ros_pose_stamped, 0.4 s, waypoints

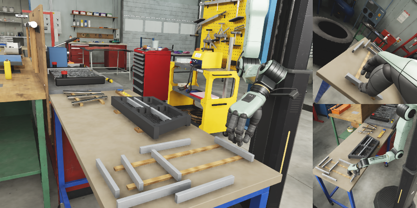R 275 427 67, 5 2 -100, 90 43 5, 24, tips 19 34 149, 31 78 150, 8 77 149, -13 48 80. Base. Camera 667 1161 398, -12 -95 -28, -99 11 5
pose: {position: {x: 0.2754, y: 0.4271, z: 0.0669}, orientation: {x: 0.532, y: 0.846, z: 0.021, w: 0.016}}
gripper: {position: 0.0242}
thumb: {thumb_x: 0.0192, thumb_y: 0.0341, thumb_z: 0.1486}
index: {index_x: 0.0307, index_y: 0.0775, index_z: 0.1496}
middle: {middle_x: 0.0078, middle_y: 0.0772, middle_z: 0.1493}
ring: {ring_x: -0.0133, ring_y: 0.0484, ring_z: 0.0797}
base: {forward: 0.0000, left: 0.0000, turn_left: 0.000}

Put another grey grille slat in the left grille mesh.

pose: {position: {x: 0.2744, y: 0.4292, z: 0.0597}, orientation: {x: 0.531, y: 0.847, z: 0.022, w: 0.013}}
gripper: {position: 0.0244}
thumb: {thumb_x: 0.0192, thumb_y: 0.0346, thumb_z: 0.1486}
index: {index_x: 0.0307, index_y: 0.0776, index_z: 0.1495}
ring: {ring_x: -0.0133, ring_y: 0.0483, ring_z: 0.0791}
